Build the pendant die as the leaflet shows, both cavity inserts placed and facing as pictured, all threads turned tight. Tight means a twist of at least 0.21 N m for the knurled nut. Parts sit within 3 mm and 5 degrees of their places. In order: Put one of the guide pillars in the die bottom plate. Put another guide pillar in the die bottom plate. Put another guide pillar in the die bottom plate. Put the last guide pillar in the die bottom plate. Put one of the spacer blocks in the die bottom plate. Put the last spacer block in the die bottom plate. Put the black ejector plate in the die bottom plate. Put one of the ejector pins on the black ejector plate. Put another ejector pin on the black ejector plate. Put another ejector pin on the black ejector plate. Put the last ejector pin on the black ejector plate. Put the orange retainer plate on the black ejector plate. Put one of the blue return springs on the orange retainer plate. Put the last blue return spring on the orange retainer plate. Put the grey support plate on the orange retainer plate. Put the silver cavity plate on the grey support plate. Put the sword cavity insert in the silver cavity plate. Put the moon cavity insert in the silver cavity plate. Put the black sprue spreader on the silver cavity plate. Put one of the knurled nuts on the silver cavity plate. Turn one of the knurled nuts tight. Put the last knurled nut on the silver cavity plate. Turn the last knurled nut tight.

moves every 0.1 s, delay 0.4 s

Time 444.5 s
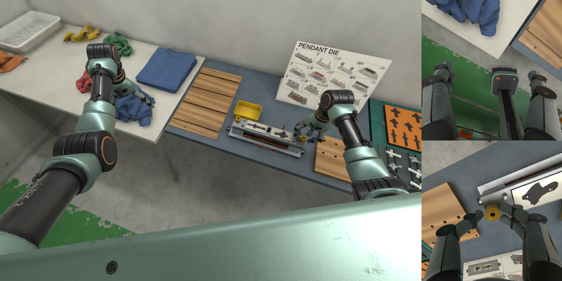C560 R603671353500600500416500554029t500476645i512523646m488523646e601610273 L422646374500600500599500514126t500575645i512426647m488426647e433592295

R499499499500448500500
R499498499500452500500
R499498499500469500500
R500498499500489500500
R500499499
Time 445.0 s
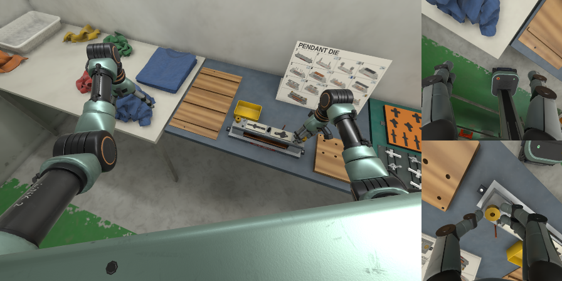C560 R603671353500600500409500459029t500476645i512523646m488523646e601610273 L422646374500600500599500514126t500575645i512426647m488426647e433592295

hold
hold
R499498499
hold
hold
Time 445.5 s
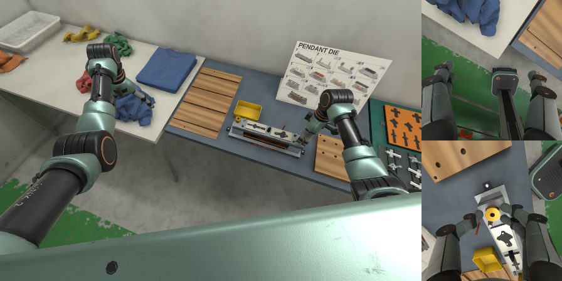C560 R603671353500600499437500423029t500476645i512523646m488523646e601610273 L422646374500600500599500514126t500575645i512426647m488426647e433592295

R499499499
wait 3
Rt500504500i500495500m500496500
R499498499501501500500
Rm500496500
R500499498500502500500t500504500i500495500m500496500
R500499498500503500500t500504500i500501500m500496500
R499499499500506500500t500499500i500501500m500496500
R499499498500514500500m500498500
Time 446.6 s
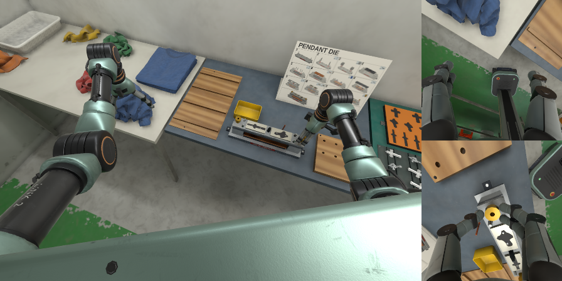C560 R603671353500600500436500423024t500479645i512520647m488520646e601611273 L422646374500600500599500514126t500575645i512426647m488426647e433592295

R500499498500524500500t500511496i500489497m500493497
R500499498500535500500t500522491i500482494m500487494
R500499498500544500500t500516494i500488496m500490496
R500499498500548500500t500517493i500488496m500489496
R500498497500549500500t500520491i500485494m500487495
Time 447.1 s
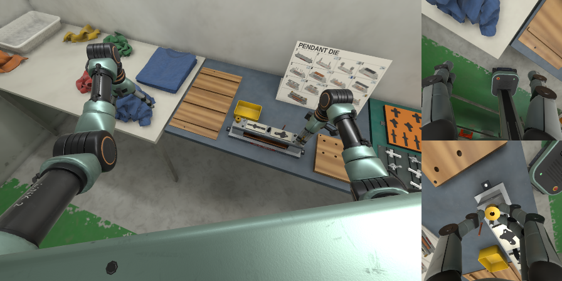C560 R603671353500600500427500431022t500479645i512520647m488517647e601611273 L422646374500600500599500514126t500575645i512426647m488426647e433592295

R499498497500550500500t500523490i500483493m500485494
R499498497500550500500t500525488i500480492m500482493
R498498497500549500500t500528486i500478491m500480492
R498498497500549500500t500529485i500477490m500479491
R498498497500549500500
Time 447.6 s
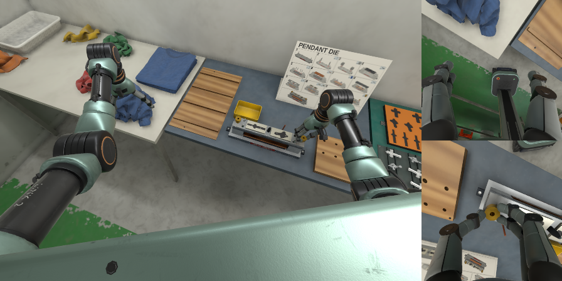C560 R603671353500600500400500503018t500481645i512517646m488516646e601610273 L422646374500600500599500514126t500575645i512426647m488426647e433592294

R497498498500549500500t500528485
R497498498500549500500
R497498498500549500500
R497498498501550500500
R497498499501548500500
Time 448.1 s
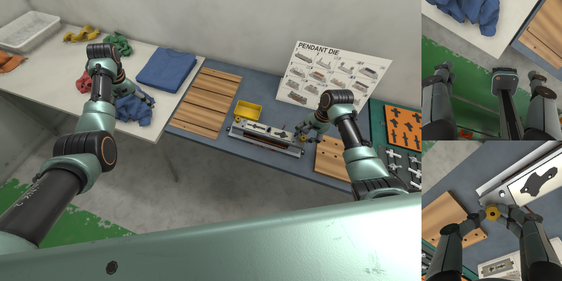C560 R603671353500600500442500581017t500482645i512517646m488515646e601610273 L422646374500600500599500514126t500575645i512426647m488426647e433592294

R497498499500540500500
R497498500500530500500
R497498500500526500500
R497498500500526500500
R497498500500526500500
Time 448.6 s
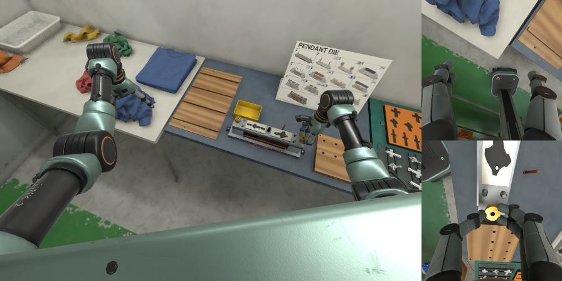C560 R603671352500600500529500596017t500482645i512517646m488515646e601611272 L422646374500600500599500514126t500575645i512426647m488426647e433592295

R498498500501525500500
R498498500501525500500
R498498500500525500500
R498498501500520500500
R499498500500513500500
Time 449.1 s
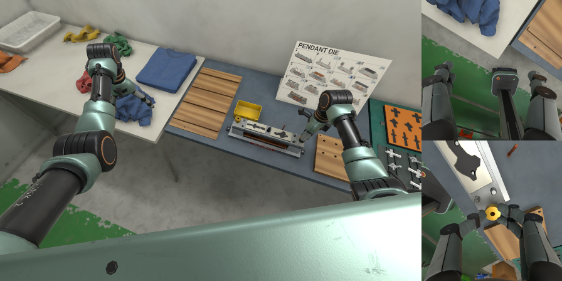C560 R603671353500600499573500568017t500482645i512517646m488516646e600611273 L422646374500600500599500514126t500575645i512426647m488426647e433592295

R499498499501510500500t500527486m500477489
R499498499501509500500
R499498498500509500500
R499498498500510500500
R499498498500516500500
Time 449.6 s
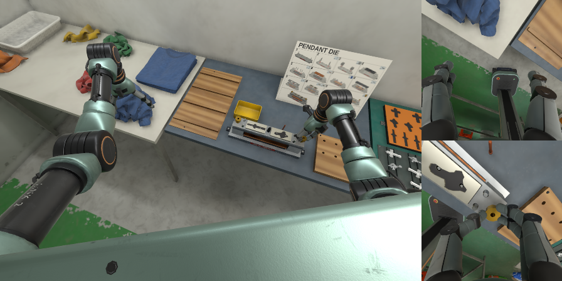C560 R602671353500600500593500537015t500483644i512515646m488517646e600611273 L422646374500600500599500514126t500575645i512426647m488426647e433592295

R500498498500521501500i500481491m500475488
R500498498500519501500
R500498497500513500500
R499498497500510499500
R499498498500499500500
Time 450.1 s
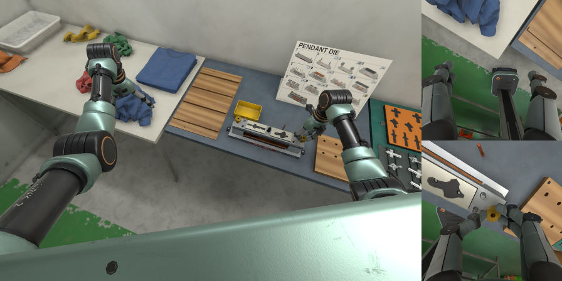C560 R602671353501600500598499517015t500483644i512514646m488517646e600611273 L422646374500600500599500514126t500575645i512426647m488426647e433592294

hold
hold
hold
hold
R499498498500504500500
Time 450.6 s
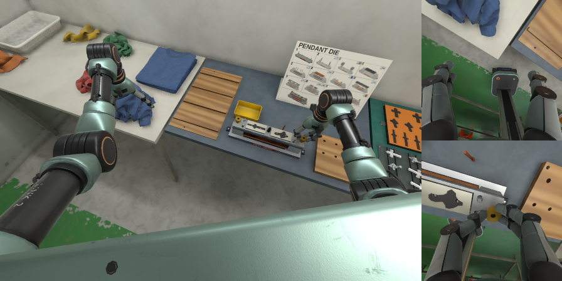C560 R602671353500600500600500499015t500483644i512514646m488518646e600611273 L422646374500600500599500514126t500575645i512426647m488426647e433592294

R500498497500506500500
R500498497500507500500
R500498496500507500500
R500498496500505500500
hold
hold
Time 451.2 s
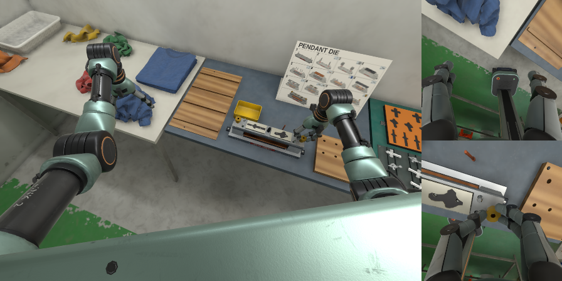C560 R602671353500600500600500497015t500483644i512514646m488518646e601611273 L422646374500600500599500514126t500575645i512426647m488426647e433592294

R499498498500500500500
hold
hold
hold
R499498499500500500500
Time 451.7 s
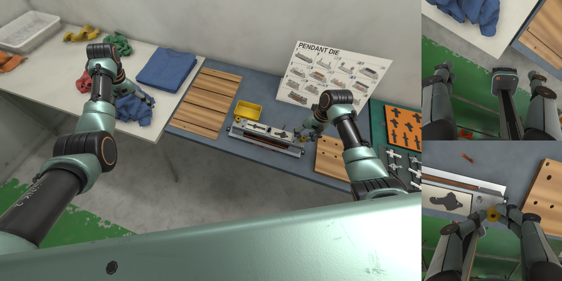C560 R602671353500600501600501492015t500483644i512513646m488518646e601611272 L422646373500600500599500514126t500575645i512426647m488426647e433592294

hold
hold
hold
Rt500525487i500483492
Rt500512495i500492497m500487496
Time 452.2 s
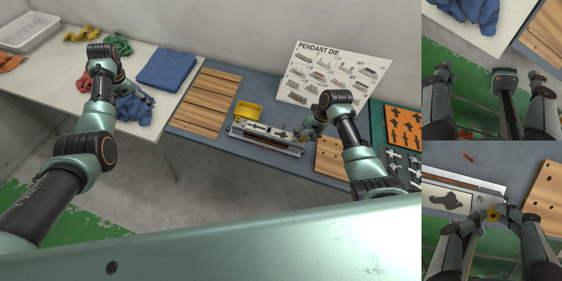C560 R602671353500600500600500493015t500483644i512513646m488518646e601611273 L422646374500600500599500514126t500575645i512426647m488426647e433592294

Rt500499500i500501500m500500501
Rt500498500i500502500m500501500
Rt500497500i500503500m500502500
R499499498t500497500i500503500m500503499
Rt500492500i500510500m500507499
Ri500512500m500508499
Rt500495501i500511500m500505500
Ri500505500
Rt500499501i500500501
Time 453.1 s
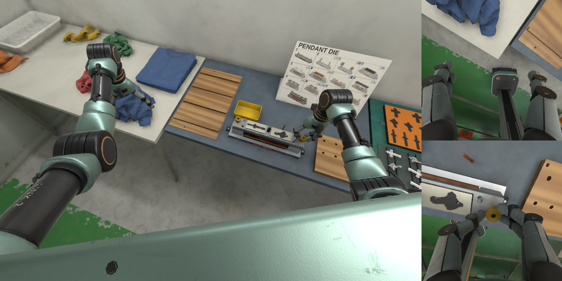C560 R602671354499600501600501493022t500480645i512517646m488521647e601611273 L422646374500600500599500514126t500575645i512426647m488426647e433592295

Rt500499500m500499500
Ri500499500
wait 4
R500499499500501500500
R500499499500502500500
hold
hold
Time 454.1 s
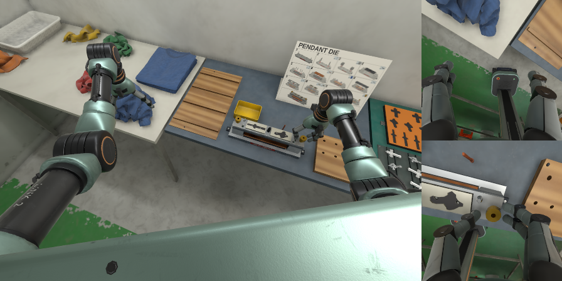C560 R602671354499600501600501493038t500472645i512527646m488527646e601611273 L422646374500600500599500514126t500575645i512426647m488426647e433592295

R500488497
R500476496
R500465497
R499459498
R499460499
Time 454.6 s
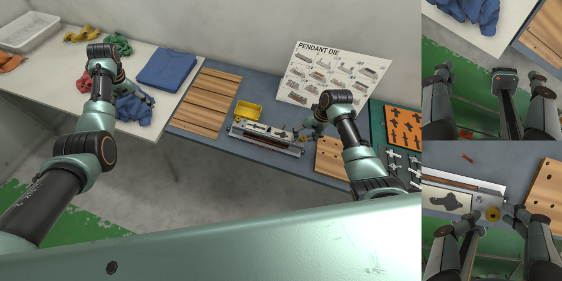C560 R602671353499600500600501491038t500472645i512527646m488527646e601611273 L422646374500600500599500514126t500575645i512426647m488426647e433592295

R499469499
R499482499
hold
hold
hold
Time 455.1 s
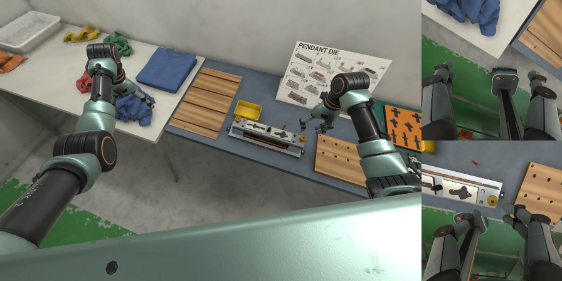C560 R603653353500600501600500491038t500472645i512527646m488527646e607606273 L422646374500600500599500514126t500575645i512426647m488426647e433592295

hold
hold
hold
hold
hold
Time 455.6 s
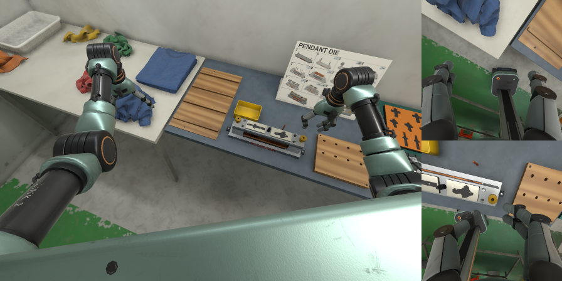C560 R602650353499600501600501491038t500472645i512527646m488527646e608605274 L422646374500600500599500514126t500575645i512426647m488426647e433592295

hold
hold
hold
hold
hold
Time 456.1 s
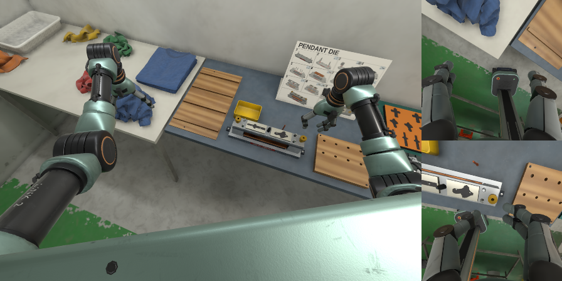C560 R602650353499600500600501491038t500472645i512527646m488527646e608605274 L422646374500600500599500514126t500575645i512426647m488426647e433592295

done
